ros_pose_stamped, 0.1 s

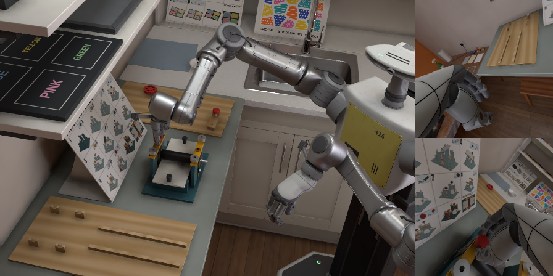R 634 -462 149, 0 1 -100, -50 -86 -1, 22, tips 15 31 134, 25 70 135, 7 69 134, -11 46 60. L 526 59 183, 0 -1 -100, -100 2 0, 30, tips 15 -28 134, 25 -74 135, 7 -73 135, -11 -74 131. Base. Camera 1345 787 1235, -47 -64 -60, -83 56 6
right_pose: {position: {x: 0.6339, y: -0.4618, z: 0.1487}, orientation: {x: -0.966, y: 0.260, z: 0.001, w: 0.004}}
right_gripper: {position: 0.0220}
right_thumb: {thumb_x: 0.0154, thumb_y: 0.0311, thumb_z: 0.1337}
right_index: {index_x: 0.0253, index_y: 0.0700, index_z: 0.1353}
right_middle: {middle_x: 0.0066, middle_y: 0.0687, middle_z: 0.1339}
right_ring: {ring_x: -0.0107, ring_y: 0.0463, ring_z: 0.0601}
left_pose: {position: {x: 0.5264, y: 0.0589, z: 0.1829}, orientation: {x: 0.698, y: -0.716, z: 0.003, w: 0.002}}
left_gripper: {position: 0.0295}
left_thumb: {thumb_x: 0.0148, thumb_y: -0.0277, thumb_z: 0.1341}
left_index: {index_x: 0.0254, index_y: -0.0737, index_z: 0.1355}
left_middle: {middle_x: 0.0070, middle_y: -0.0733, middle_z: 0.1351}
left_ring: {ring_x: -0.0112, ring_y: -0.0740, ring_z: 0.1313}
base: {forward: 0.0000, left: 0.0000, turn_left: 0.000}

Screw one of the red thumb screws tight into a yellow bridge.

right_pose: {position: {x: 0.6355, y: -0.4620, z: 0.1496}, orientation: {x: -0.947, y: 0.320, z: 0.003, w: 0.000}}
right_gripper: {position: 0.0069}
right_thumb: {thumb_x: 0.0164, thumb_y: 0.0401, thumb_z: 0.1317}
right_index: {index_x: 0.0253, index_y: 0.0660, index_z: 0.1343}
right_middle: {middle_x: 0.0066, middle_y: 0.0667, middle_z: 0.1329}
right_ring: {ring_x: -0.0107, ring_y: 0.0459, ring_z: 0.0603}
left_pose: {position: {x: 0.5264, y: 0.0584, z: 0.1830}, orientation: {x: 0.698, y: -0.716, z: 0.002, w: 0.002}}
left_thumb: {thumb_x: 0.0147, thumb_y: -0.0278, thumb_z: 0.1341}
left_index: {index_x: 0.0247, index_y: -0.0744, index_z: 0.1355}
left_middle: {middle_x: 0.0070, middle_y: -0.0726, middle_z: 0.1352}
left_ring: {ring_x: -0.0111, ring_y: -0.0740, ring_z: 0.1312}
